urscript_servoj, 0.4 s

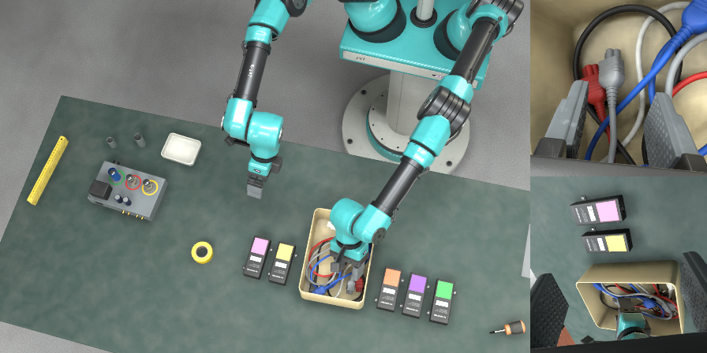R joints 0 38 62 154 -61 96, 774 -263 270, 34 -7 -94, -94 -1 -34, 94. L joints -13 72 37 136 -51 14, 892 13 60, 52 15 -84, -18 -94 -28, 48. Camera 1394 164 2053, -33 -22 -92, -32 94 -11
servoj([0.0036, 0.6699, 1.0806, 2.6833, -1.0572, 1.6696]) # right
rq_move(0) # right
servoj([-0.2285, 1.2564, 0.6431, 2.3789, -0.8909, 0.2529]) # left
rq_move(125) # left

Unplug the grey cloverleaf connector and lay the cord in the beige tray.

servoj([-0.2751, 1.0843, 0.8194, 2.3830, -0.9160, 0.3186]) # left
rq_move(16) # left
